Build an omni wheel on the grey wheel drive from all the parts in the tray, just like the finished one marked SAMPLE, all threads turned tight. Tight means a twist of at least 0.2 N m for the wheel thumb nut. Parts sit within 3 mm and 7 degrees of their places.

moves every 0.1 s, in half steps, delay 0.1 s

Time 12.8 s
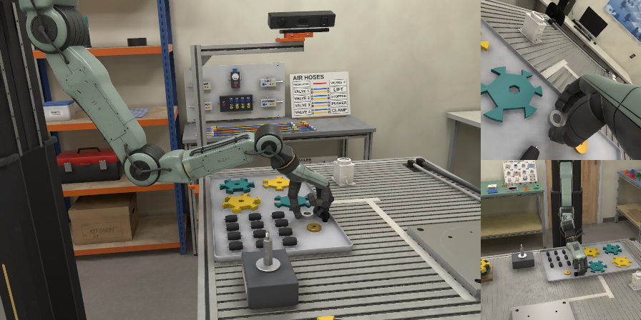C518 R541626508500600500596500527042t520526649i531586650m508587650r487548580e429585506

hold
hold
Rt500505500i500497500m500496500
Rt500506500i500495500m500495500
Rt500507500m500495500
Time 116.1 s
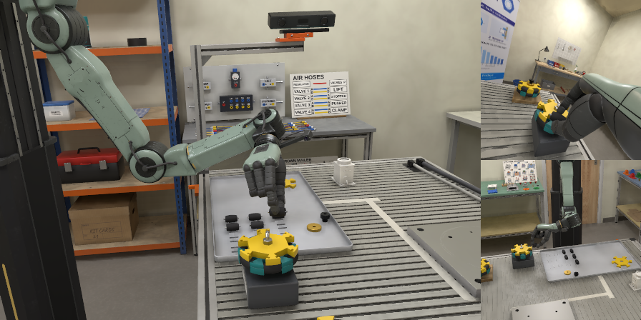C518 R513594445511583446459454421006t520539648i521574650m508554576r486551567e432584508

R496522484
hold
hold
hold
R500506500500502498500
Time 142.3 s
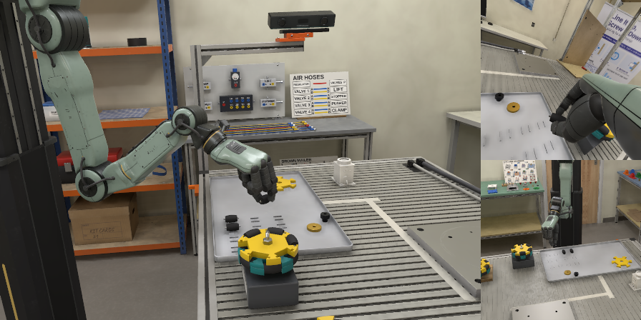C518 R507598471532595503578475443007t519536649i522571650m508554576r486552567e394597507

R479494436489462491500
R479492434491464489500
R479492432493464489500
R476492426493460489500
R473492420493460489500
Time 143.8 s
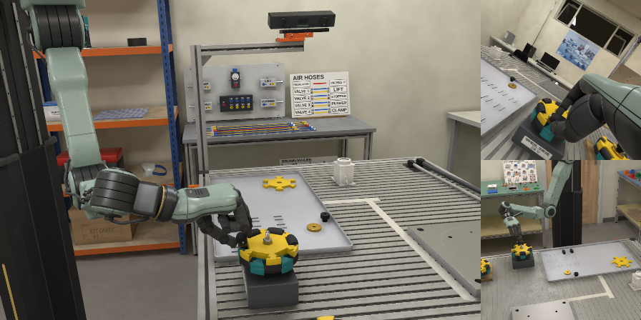C518 R492598425546586522585451518007t521536649i521572650m508554576r486552567e402588474

R502508502496502498500
R501508506
R501506506
R500506500508500501500
R502508496516500502500
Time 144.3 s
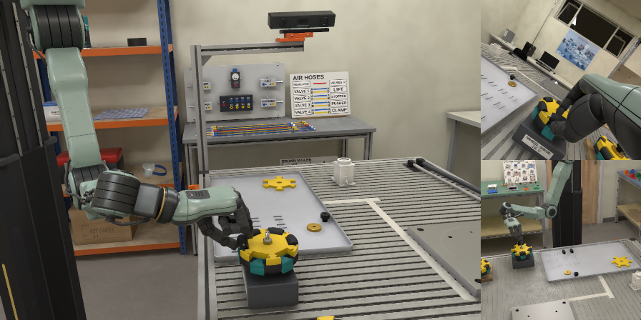C518 R493600425546586519585450519007t521537649i521572650m508554576r486552567e402589475

R501510492523500504500
R501510492523500504500
R500506496514500501500
Rt500512497
hold
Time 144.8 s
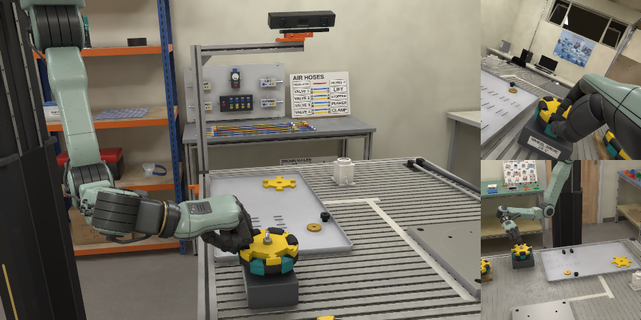C518 R493602424544583534586450510007t521537649i521572650m508554576r486552567e403587471

hold
R500502500t501509498i501493498
R500504500t500503499i500497499
Rt501500500i500501500
Rt500499500
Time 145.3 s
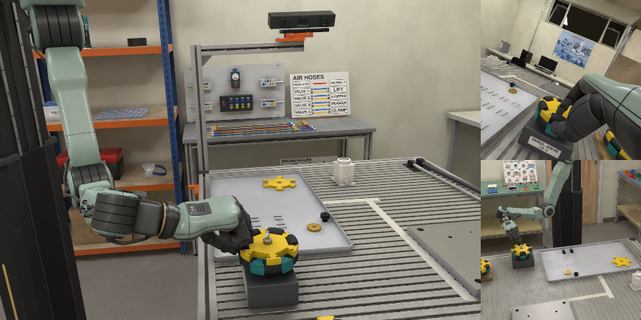C518 R493602424545583534586450510007t520536649i521572650m508554576r486552567e403587471

Ri500501500
R500498500t500499500
R500494500t500497500i499503500
R498490500t500493500i499507500m500499503r500499503
R494478505500502502500t500495500m500498505r500499506
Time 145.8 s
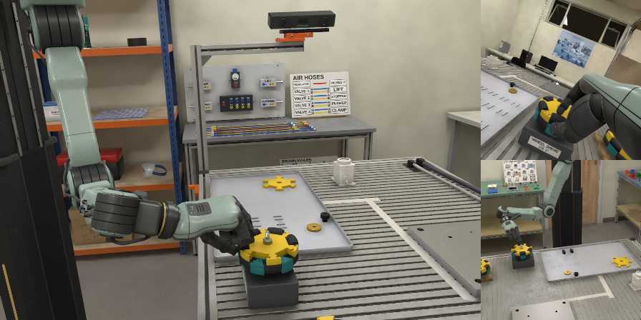C518 R493602424545583534586450510011t520534649i521574650m508554576r486552567e403587471

R492468515500508504500t500498500m500499509r500499506
R490478537501518506500t500502500m500501506r500499507
R492492561501526508500m500500504r500499506
R492498573501530510500m500500503r500498505
R494500575501536512500m500500503
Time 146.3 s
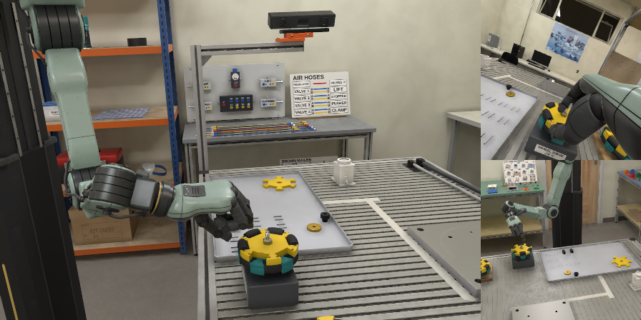C518 R491597432544585529589454498017t520531649i520581651m508553585r486550577e399591481

R496506573503542512500
R496510573503544514500m500500503
R493510569505542513500
R494508561507540509500
R498508555507538509500
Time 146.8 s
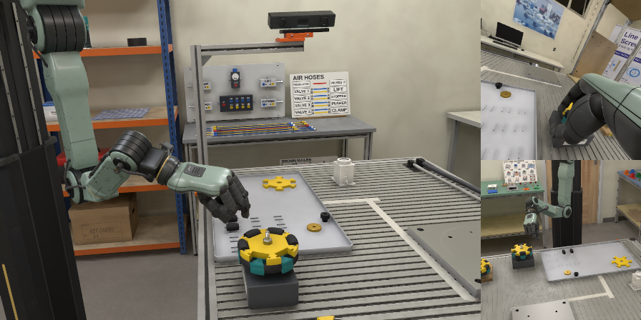C518 R489598449542590515587465466016t520531649i520581651m508553588r486548579e386597507

R498508555507538511500
R498510553507538509500
R497510551509536509500
R497510551509536509500
R497512551509538507500
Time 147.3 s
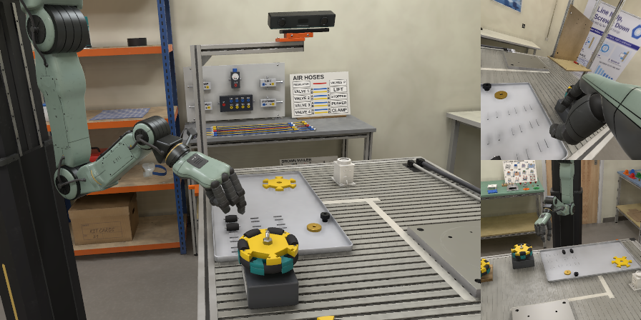C518 R488601464537593507571476434016t520531649i520581651m508552589r486548579e376597514

R498516553511538507500
R498518555513538507500
R498520557513540507500
R498532559515542506500
R499552562517544506500
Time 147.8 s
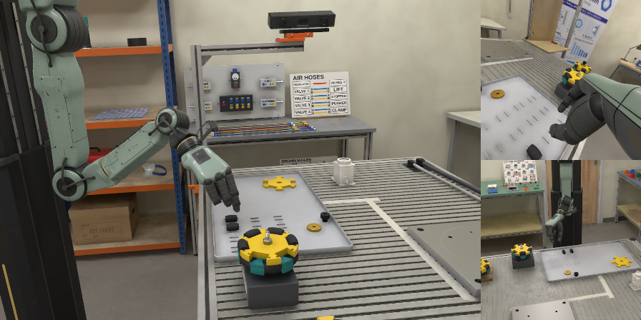C518 R487605481533594502539489409016t520531649i520581651m508552589r486548579e377597512

R498564557515542504500
R497560530510528503500
R499546508506512503500
R500524500504504502500
R500506498
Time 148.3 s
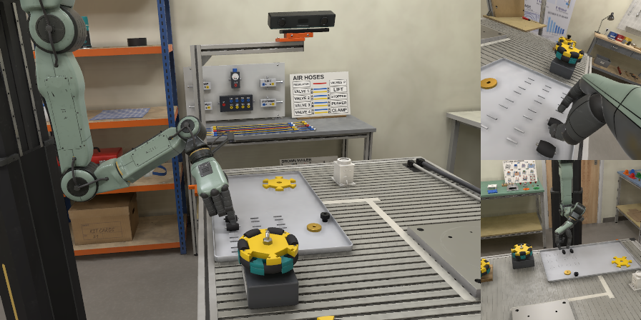C518 R486619492531595502510499401016t520531649i520581651m508552589r486548579e381597511

hold
hold
R500512502
R500522502
R500520500
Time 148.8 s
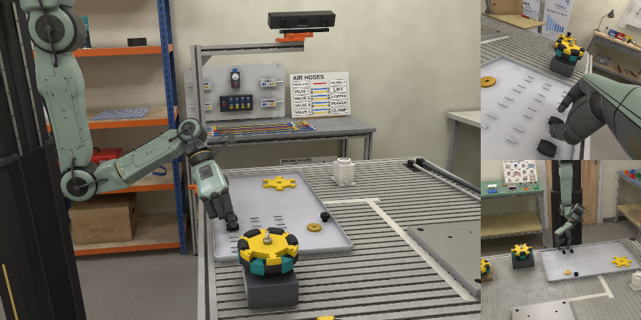C518 R486621492531595503509500400016t520531649i520581651m508552589r486548579e381597511

R500514500
R500510500
R500508500
hold
hold
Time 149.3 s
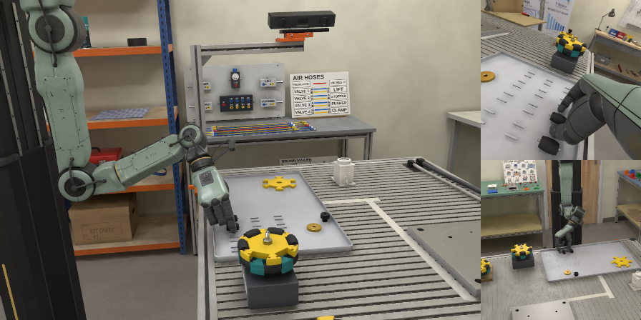C518 R486625492531595503509500400016t520531649i520581651m508552589r486548579e379597511

hold
Rt500504500i501495500
Rt500505500i501493500
Rt500505500i501493500
Rt499505500i500493500
Rt500504500i500498500
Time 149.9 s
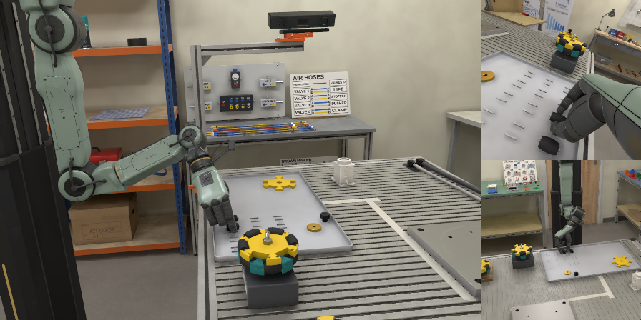C518 R486626492531595503509500400009t520536649i521575651m508552589r486548579e379597511

Rt500502499i500496498
Rt500506498i501492497m500500498r500500499
Rt501510497i502487496m500499496r500500496
R500498500t501512497
R500490500m500500496r500500496
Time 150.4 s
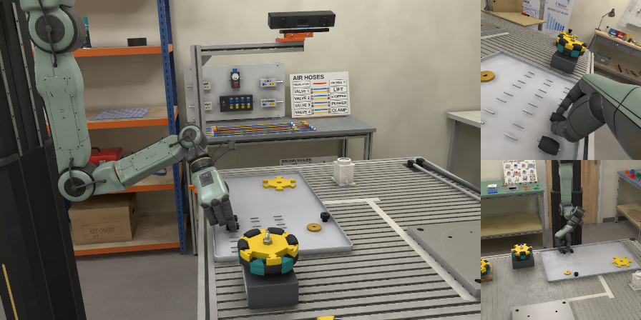C518 R486625492531595503509500400006t520537649i521572650m508552587r486548577e379597511

R500476500m500500496r500500497
R500460500500498500500m500500496r500500497
R505440489504494500500m500500496r500501497
R511418471508490499500
R515418450512486499500m500500496r500501497
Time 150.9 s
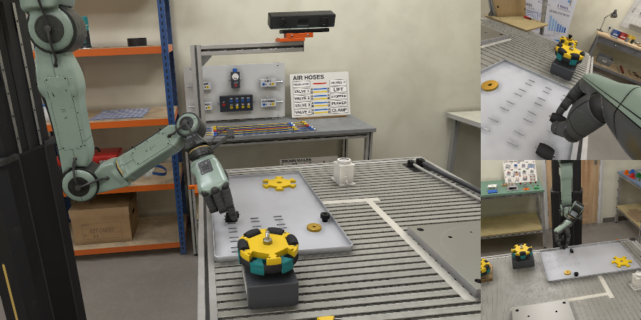C518 R487614490531595506512502401006t519537649i521572650m508552581r486549572e382597511

R521436435514484499500
R524450427514484497500m500501497r500501497
R528460423514484497500
R528470421514484499500
R528474419514484499500t502512497m500501499r500501499
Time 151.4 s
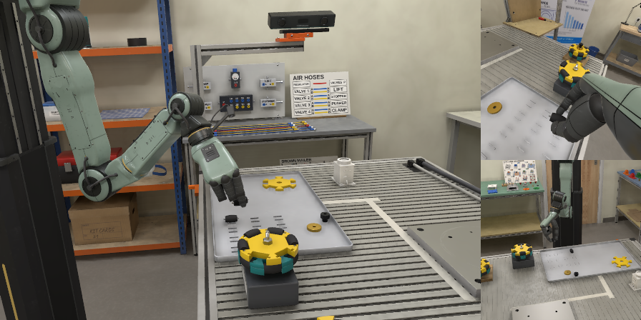C518 R493599472531592524528515405007t519537649i521572650m509553577r486550568e397596507

R531476412516482498500
R534478406518480500500
R538478399518480502500
R537478397518480502500
R536478402518480502500
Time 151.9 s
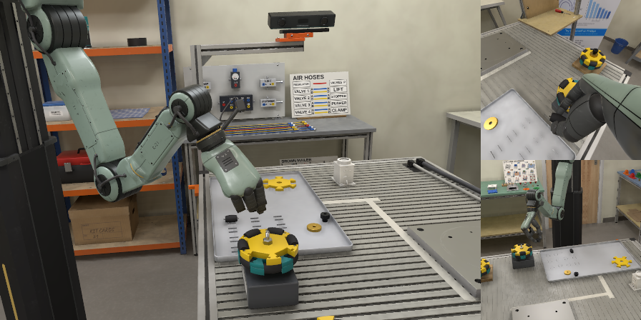C518 R502592447523586545545532417007t519537649i521572650m509554576r486551567e415589488

R533482410516484502500
R532488418512488503500
R530494422510488503500
R529510431508490503500
R525524437506492501500
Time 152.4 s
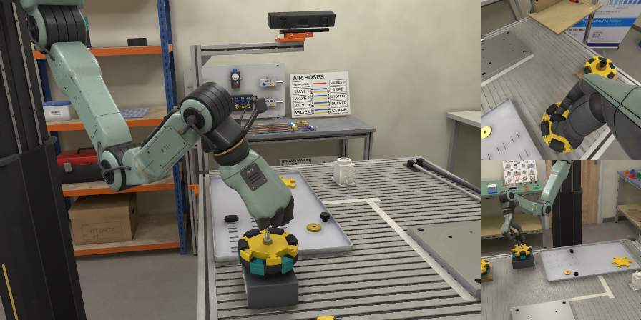C518 R510588426513579560556544430007t519537649i521572650m509554576r486551567e428573464

R522532445506494501500
R515540470504496502500
R505544491
R502528502498500500500
hold
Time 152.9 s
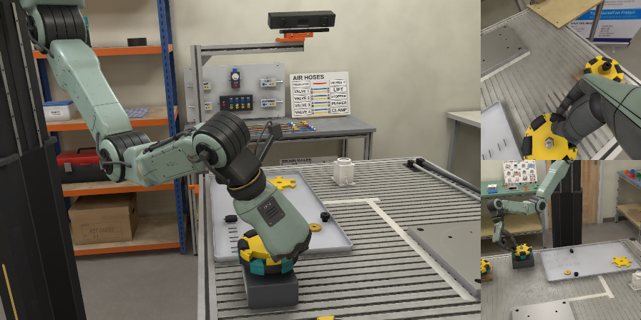C518 R514598414508575566559550436007t519537649i521572650m509554576r486551567e432564455

hold
hold
R500502500
hold
R500502502
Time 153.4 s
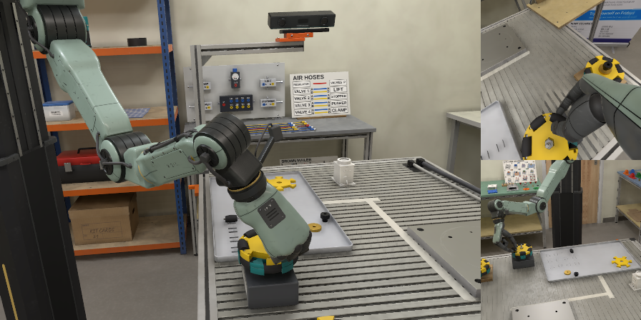C518 R514598414508576565559549436007t519537649i521572650m509554576r486551567e432564456

hold
hold
Rt503512496i501490497
R500506500500502502500
R500510498498504502500
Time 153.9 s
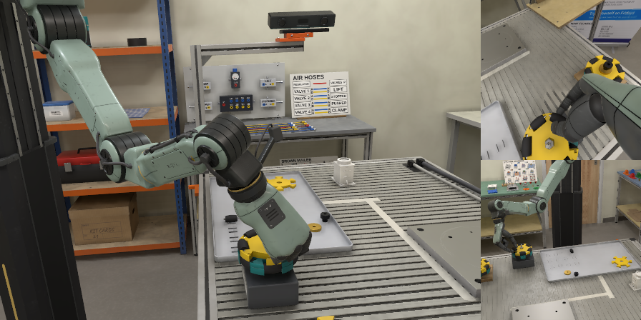C518 R514599415508576565559549436007t520537648i521572650m509554576r486551567e432565456

R500510498498504502500
R498508498
R498508500497500506500
R502506502491500513500
R506504503486500518500
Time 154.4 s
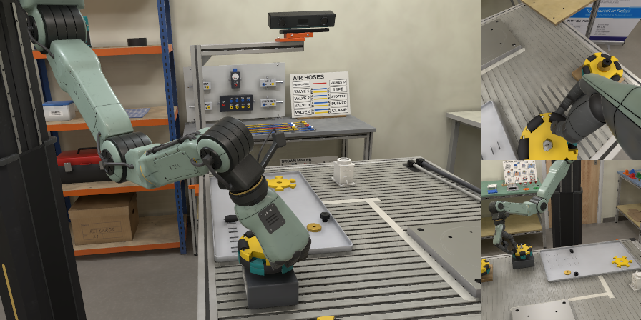C518 R514601414506578563555550433007t521537648i521572650m509554576r486551567e433565457

R507506505484500518500
R502504504489500511500
R500500502496500504500
hold
hold
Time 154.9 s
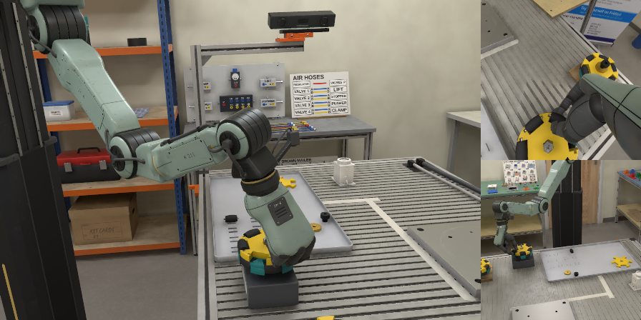C518 R515602415498583556550549429007t520537648i521572650m509554576r486551567e437564459

hold
hold
R500502500t501510498i501491498
R500504500t500504499i500496499
Rt500499500i500500499
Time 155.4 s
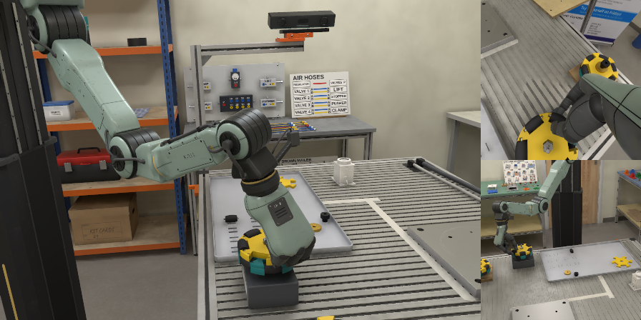C518 R515603414498583556550549429007t520537648i521572650m509554576r486551567e437564459

Ri500500499
Ri500501500
R500498500t501500500i500501500
R500494500t501498500i500502500
R500488498t500494500i499507500m500500502r500499502
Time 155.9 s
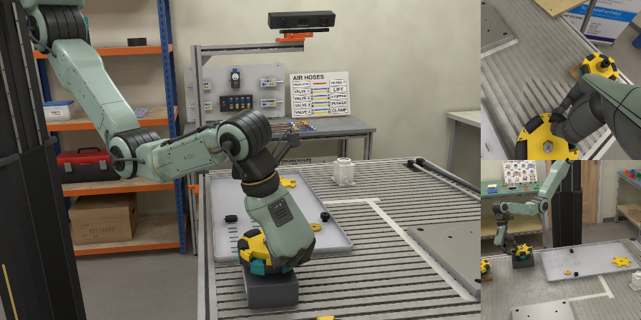C518 R515603414497583556550549429010t520535648i521574650m509554576r486551567e437564459

R501476494t499495500m500499506r500499506
R499462494t499498500m500496507r500498509
R490454517498504498500i500501500m499500506r500498508
R481454544495508494500t500501500m499501505r500499506
R475468563493510495500m500501505
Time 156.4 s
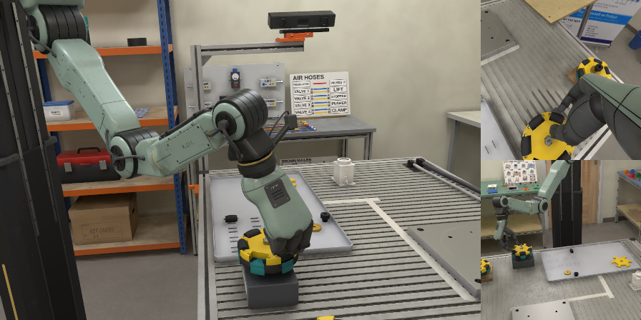C518 R513594416500584555549548427017t520531648i520581650m508552583r486549577e437563459

R472488575493510495500m500499504r500500502
R473502583493510493500m500500504
R471510590493512493500
R468516594491514493500
R467520602489516491500
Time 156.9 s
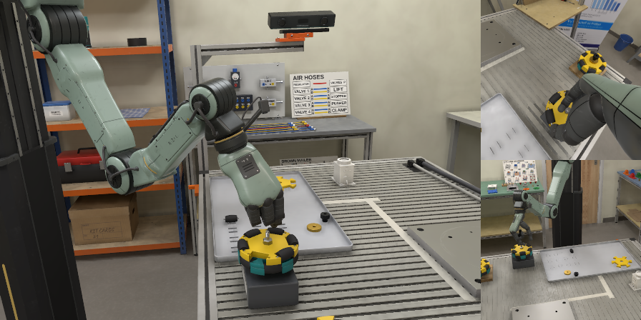C518 R507592435511587547544538419017t520531648i520581650m508552589r486549579e427579475

R465522610487518489500
R462524615487518489500
R463524610487518491500
R465524606487518491500
R468522598487516493500
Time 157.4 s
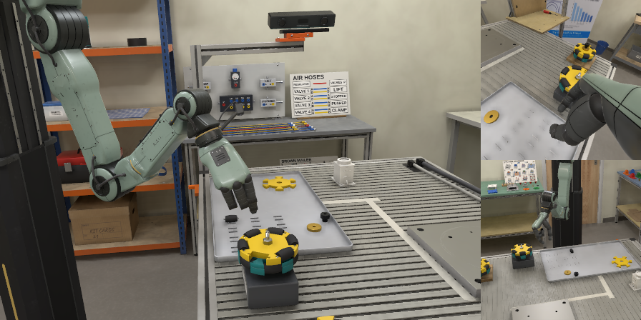C518 R497598466529591530530521407017t520531648i520581650m508553589r486549579e407593500

R471520590487514495500
R475520583489512495500
R474524581491512495500
R476528579491510495500
R478534577492510497500
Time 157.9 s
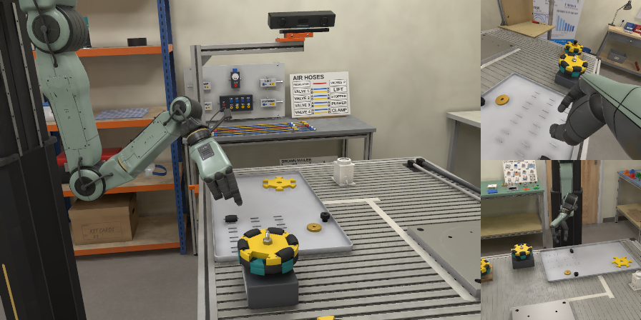C518 R489604490537592514517508402017t520531648i520581650m508553589r486549579e388597511

R478552573492510497500
R481566564492508497500
R488564539496506498500
R495550513
R500528500500500500500
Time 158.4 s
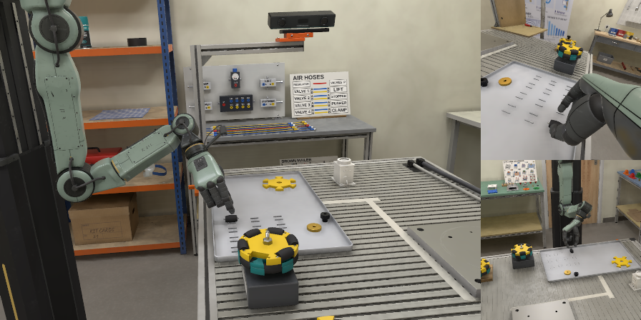C518 R485618505541591503509500400017t520531648i520581650m508553589r486549579e377597510

R500508500
hold
hold
hold
hold
hold
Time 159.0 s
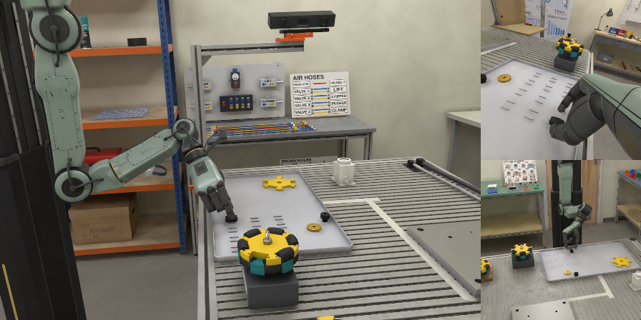C518 R484621505541591503509499400017t520531648i520581650m508553589r486549579e376597510

R502498498
hold
R500500500
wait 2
R500510500
R498522500
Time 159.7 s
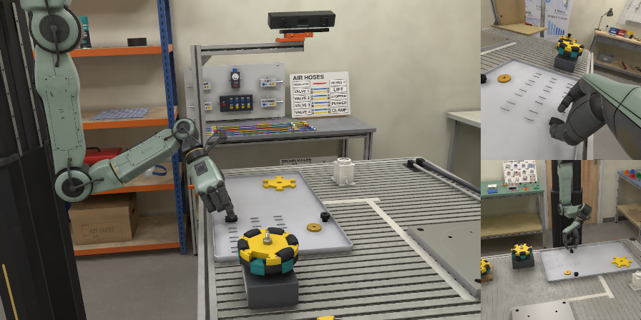C518 R485621505541591503509500400017t520531648i520581650m508553589r486549579e376597510

R498522500
R500514500500498500500
R500510500
R500508500
hold
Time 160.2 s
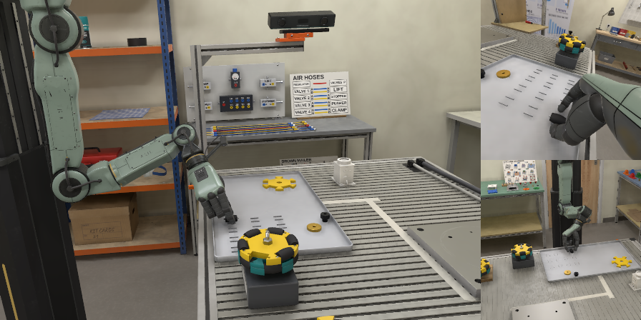C518 R484625505540591504510499401017t520531648i520581650m508553589r486549579e375597509

hold
hold
Rt500503500i500496500
Rt499504500i500495500
Ri500495500
Rt500504500i501494500
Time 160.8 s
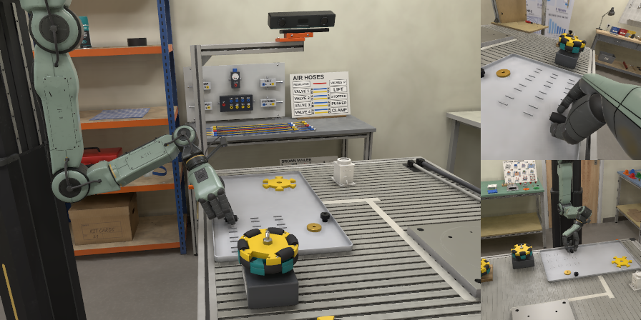C518 R484626505541591504510499401012t519534648i521577650m508553590r486549579e374597509

Ri501494500
Rt500503500i500494500
Rt500501500i500497499
Rt501505498i501493497m500500498r500500498
Rt501510497i502489496m500499496r500500496
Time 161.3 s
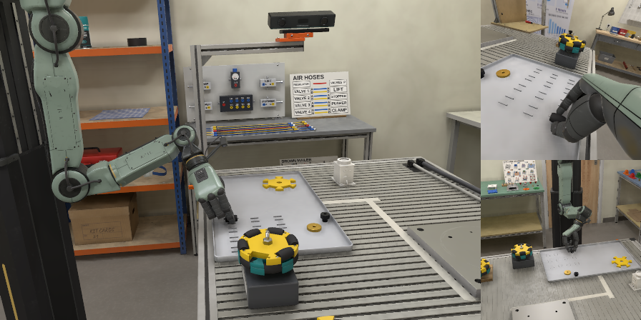C518 R484626505541591504510499401008t519536649i521573651m508553590r486549579e374597509

Rt501511497
R500496502m500500496r500500496
R500490500m500500496r500500497
R500476500502500500500m500500496r500500497
R500458500502502500500m500500496r500501497
